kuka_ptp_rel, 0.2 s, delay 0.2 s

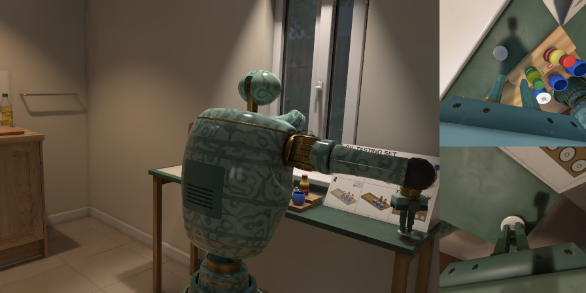R joints 82 83 -79 106 114 -97 8, 442 -463 817, 0 0 -100, 70 -72 -1, 13. L joints 100 21 -75 79 130 -129 43, 583 104 935, 0 0 -100, -87 -49 0, 33. Torso joints 217. Base. Camera -964 -848 1314, 72 67 -17, 68 -73 3

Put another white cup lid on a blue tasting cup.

R: PTP_REL {A1 1.26, A2 -3.49, A3 0.59, A4 5.45, A5 1.33, A6 -3.52, A7 10.41}
R: GRIP(8.2)
L: PTP_REL {A1 -3.71, A2 -2.14, A3 1.16, A4 -4.97, A5 -7.07, A6 4.40, A7 -6.21}
L: GRIP(35.8)
